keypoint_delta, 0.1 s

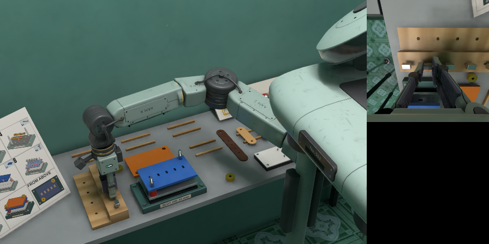R -259 930 1020, 0 100 0, -41 0 91, 19. Base. Camera 1774, -3 57 82, 100 5 0

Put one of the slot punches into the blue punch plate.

R500490500496500509504500491 B500500500
